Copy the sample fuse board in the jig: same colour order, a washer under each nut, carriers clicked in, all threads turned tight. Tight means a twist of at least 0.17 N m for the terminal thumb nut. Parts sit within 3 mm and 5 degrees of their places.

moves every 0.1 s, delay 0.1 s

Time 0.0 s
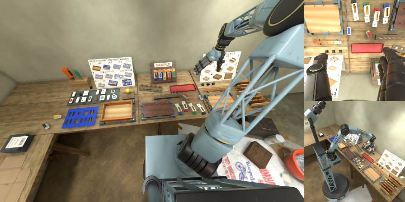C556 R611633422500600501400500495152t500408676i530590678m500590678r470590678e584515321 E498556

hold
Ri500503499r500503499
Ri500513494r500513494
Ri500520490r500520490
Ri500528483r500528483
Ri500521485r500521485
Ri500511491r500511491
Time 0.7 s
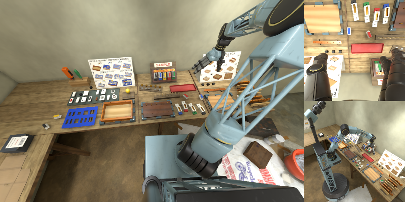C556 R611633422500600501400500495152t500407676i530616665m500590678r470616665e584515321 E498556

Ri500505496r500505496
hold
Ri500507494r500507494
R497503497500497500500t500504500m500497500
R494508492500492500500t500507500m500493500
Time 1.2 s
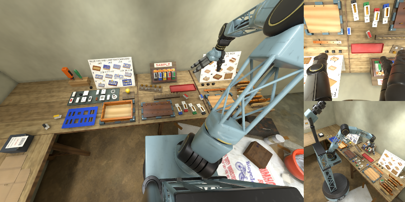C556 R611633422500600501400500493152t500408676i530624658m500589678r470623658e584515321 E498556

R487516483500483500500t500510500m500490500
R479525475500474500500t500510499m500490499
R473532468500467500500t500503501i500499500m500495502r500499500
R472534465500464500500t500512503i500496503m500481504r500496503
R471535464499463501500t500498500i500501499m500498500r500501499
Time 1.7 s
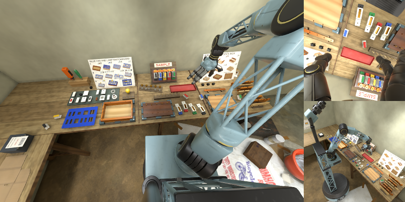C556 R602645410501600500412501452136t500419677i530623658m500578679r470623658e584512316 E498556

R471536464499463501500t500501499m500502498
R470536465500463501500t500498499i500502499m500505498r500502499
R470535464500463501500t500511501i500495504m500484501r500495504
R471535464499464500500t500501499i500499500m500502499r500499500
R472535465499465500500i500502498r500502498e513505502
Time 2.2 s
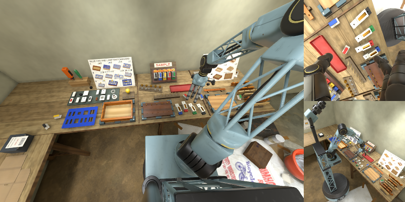C556 R585667389501600500471500404117t500426678i530619662m500566680r470619662e586511313 E498556

R474532470499469501500i500505496r500505496e524510503
R480528476500475501500t500498499m500504499e528513504
R487524484500484501500i500504496r500504496e525514507
R493522491500492501500i500502498r500502498e518513511
R497517497e510510512
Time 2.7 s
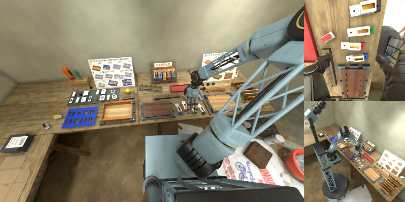C556 R575681377500600499510499400130t500422676i530624658m500576678r470624658e596516315 E498556

R499510499
R500504500500500500500
hold
hold
hold
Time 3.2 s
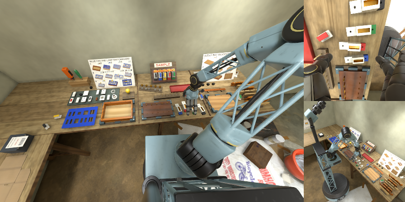C556 R575685377500600499511499401130t500422676i530625657m500576678r470625657e598519318 E498556

hold
R503509502
R505520504
R506533505t500501500m500499500
R506540504500501499500t500502500
R503535503t500503501i500499501m500496501r500499501
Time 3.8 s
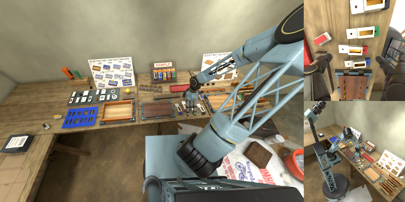C556 R577695379500600499511499401130t500422676i530625657m500575678r470625657e601527330 E498556

R501525502500500499500t500506501i500495504m500491501r500495504
R500514499t500499500i500500499m500499500r500500499
R500509499t500503500i500499501m500493501r500499501
R500506501i500498502m500491502r500498502
Rt500505501m500489502
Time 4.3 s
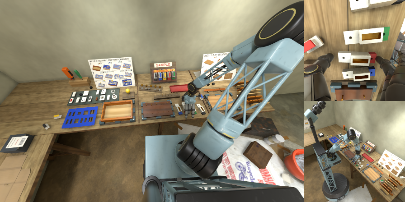C556 R578705379500600498510498401127t500425676i530623658m500576678r470623658e600532337 E498556

Rt500506501i500494505m500487502r500494505
Rt500507501i500495504m500487502r500495504
Rt500508501i500495503m500486502r500495503
Rt500509501i500496503m500486501r500496503
Rt500509501i500497502m500486501r500497502
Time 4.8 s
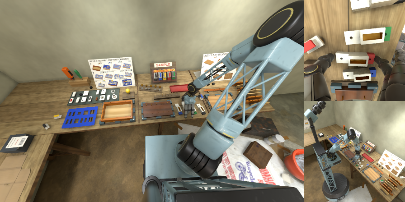C556 R578705379500600500511500401118t500428676i530616664m500569679r470616664e599531337 E498556

Rt500510501i500497502m500485501r500497502
Rt500511500i500497502m500483500r500497502
Rt500513500i500497502m500482500r500497502
Rt500514501m500480500
Rt500515501i500498502m500478500r500498502
Rt500516500i500497502m500476499r500497502
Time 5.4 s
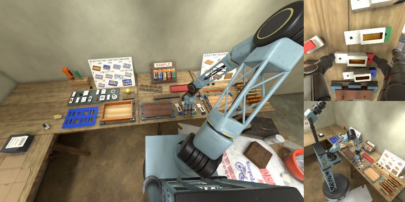C556 R578705379501600499510499401111t500431676i530611668m500565679r470611668e600531337 E498556

R500497500t500517500m500475499
R500489500t500518500m500473499
R498476500t500519501i500498501m500472499r500498501
R493462499t500520501i500498501m500470499r500498501
R485458498
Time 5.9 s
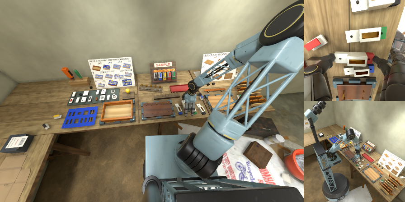C556 R576696379501600499510499401110t500432676i530607670m500565679r470607670e599526329 E498556

R475464497t500522500i500497501m500468498r500497501
R462474496i500497502m500466498r500497502
R450484494500499501500t500523500m500465498
R441492493t500524500i500498502m500464497r500498502
R438498493t500525500i500497501m500462497r500497501
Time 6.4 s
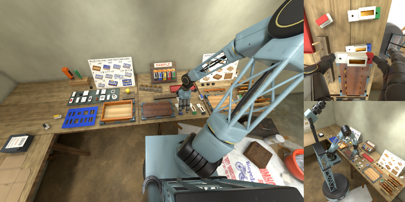C556 R558684377501600500511500401109t500432676i530604672m500565678r470604672e590518322 E498556

R439500493499499500500
R442500493t500527499i500497501m500460496r500497501
R450501493i500498501m500459496r500498501
R462503495t500528499m500457495
R476507497500499501500i500498501m500455495r500498501
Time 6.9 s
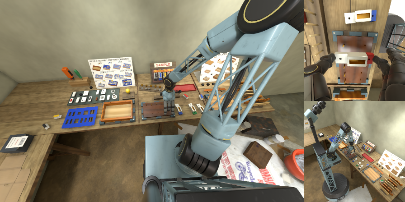C556 R528684373501600499512499401109t500433676i530599674m500565678r470599674e573517330 E498556

R488513498t500529499i500497501m500454494r500497501
R496514499
R499509500t500530499i500497502m500453494r500497502
R500504500
hold
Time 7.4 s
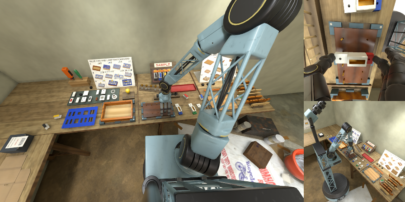C556 R523689372500600499513499401109t500432676i530596675m500565678r470596675e567520337 E498556

hold
hold
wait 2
R501501500500501501500
R502503500499502502500
R503504500
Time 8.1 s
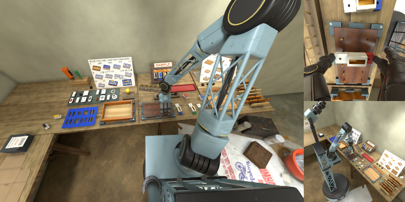C556 R523690372500600499512499401109t500432676i530595676m500565678r470595676e568520337 E498556

R502505501
R500505500
R500504500
R500504500
R500504500
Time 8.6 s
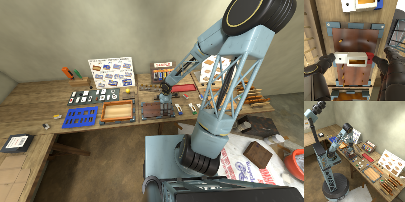C556 R524693372499600498511498401109t500432676i530595676m500565678r470595676e569522339 E498556

R500505500
R500505500
R500504500
R500504500
R500504500
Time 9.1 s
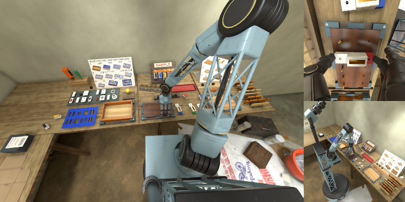C556 R524695372499600498511498401109t500432676i530595676m500565678r470595676e567524342 E498556

R500505500
R500505499
R500504499
R500504500
R500505500
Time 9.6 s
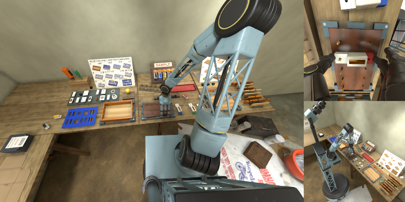C556 R524698372499600498511498401109t500432676i530595676m500565678r470595676e566525344 E498556

R500504500
R500500500
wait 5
Rt500526500m500461496
Rt500511501m500483501
Rt500499500m500500501
Rm500501500
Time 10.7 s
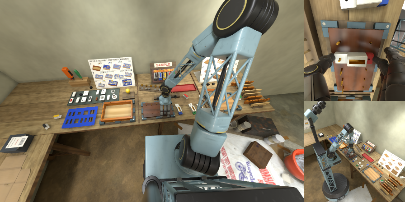C556 R524699372499600498511498401111t500431676i530595676m500566679r470595676e565526345 E498556

hold
Rt500500501
Rt500498500m500501500
Rt500493501i500508496m500507500r500508496
R501499500t500489500i500517491m500510500r500517491
Rt500488500i500517490m500507500r500517490
Ri500516489r500516489
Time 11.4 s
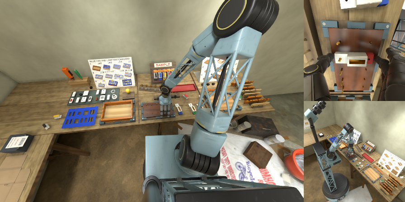C556 R524699372499600498511499401129t500422676i530607671m500575679r470607671e565525344 E498556

R500492500t500499500i500513490r500513490
R499482500t500503500i500511491r500511491
R500474500501500500500t500504500
R500473500t500504500i500504497r500504497
R500479500
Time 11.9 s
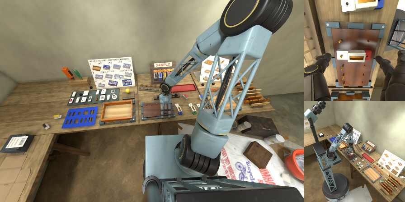C556 R524691372499600499511499401132t500421676i530623658m500576679r470623658e569520336 E498556

R500488500
hold
R500499500
hold
hold
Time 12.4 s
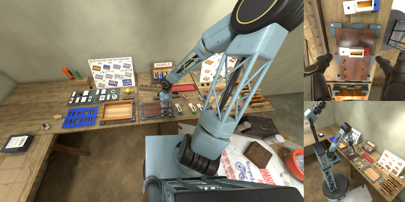C556 R524686372499600499511499401130t500423676i530625657m500576679r470625657e570518333 E498556

hold
R501495500t500499500
R506491500t500502501i500499501m500495501r500499501
R518491499500498499500t500499500i500500499m500500499r500500499
R531495499500496499500m500501499
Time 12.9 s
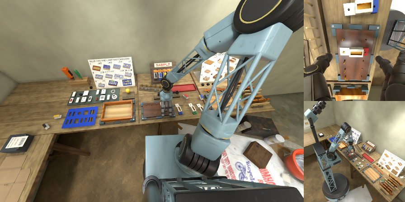C556 R525684372499600499511499401130t500422676i530624657m500575679r470624657e571517331 E498556

R545498499500494500500t500499499
R555499499500493500500i500503497r500503497
R556499499500493500500i500503497r500503497
R551500499500494499500i500503497r500503497
R539503499500496499500
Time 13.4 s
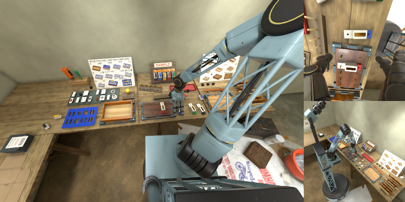C556 R549682372499600499522499402131t500422676i530620661m500576678r470620661e586516322 E498556

R527507500501497499500i500503497r500503497
R515511500i500506495r500506495
R506514500
R501511500i500507493r500507493
R500506500i500503497r500503497
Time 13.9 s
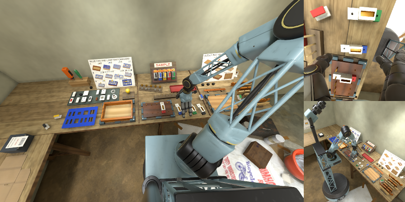C556 R562688372500600500526500404131t500422676i530623659m500576678r470623659e593519323 E498556

R500502500i500502498r500502498
R500501500
Ri500505496r500505496
hold
R500500500i500502498r500502498
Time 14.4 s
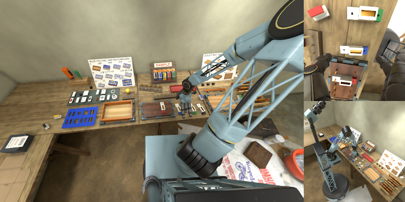C556 R562689372501600500526500404131t500422676i530623659m500576678r470623659e592519323 E498556

hold
hold
hold
R500507500499500500500
R499517500t500501500m500499500
R499528500
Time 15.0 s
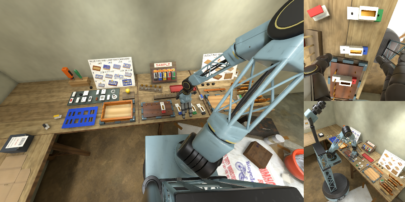C556 R562691372501600499526499404131t500422676i530625656m500576678r470625656e593522327 E498556

R500533500t500502500m500498500
R500528500
R500518500m500498500
R500510499t500501501i500499501m500495501r500499501
R500507499t500505501i500495505m500490502r500495505
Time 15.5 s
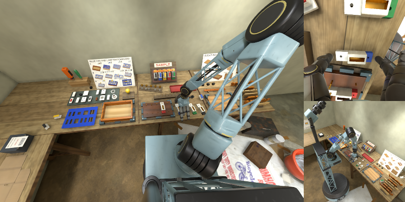C556 R562704372500600499526499404126t500424676i530625656m500574678r470625656e590529339 E498556

Rt500501500i500499500m500501500r500499500
Ri500501499m500503500r500501499
Rm500505499
R500501500t500501500m500499500
Rt500504500m500494500
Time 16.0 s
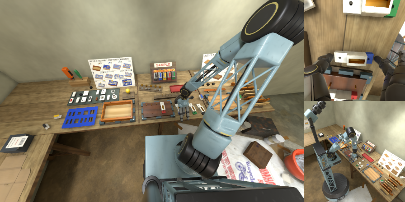C556 R562705372500600500526500404124t500425676i530625657m500572678r470625657e589529340 E498556

Rt500508500m500491500
Rt500511500m500489500
Rt500511500m500495500
Rt500502501i500499501m500493501r500499501
Rt500512502i500494505m500475500r500494505
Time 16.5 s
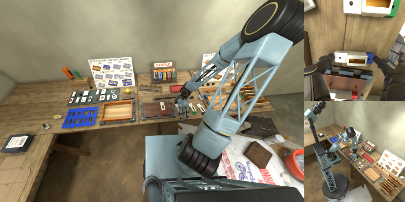C556 R562705372500600500526500404112t500430676i530625657m500566678r470625657e589529340 E498556

Rt500523501i500493506m500458496r500493506
Rt500529500i500493506m500454494r500493506
Rt500532499i500492506m500453493r500492506
Rt500532499i500492506r500492506
Ri500492506r500492506
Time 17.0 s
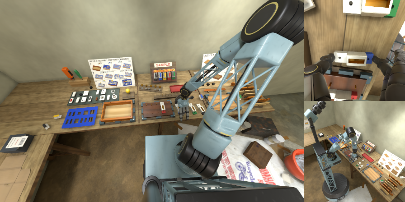C556 R562705372500600500526499404109t500431676i530614666m500563678r470614666e589529340 E498556

Ri500492505r500492505
R500500500t500530499i500492505m500454493r500492505
R500493500
R500482500t500529499i500494503m500455494r500494503
R500466500
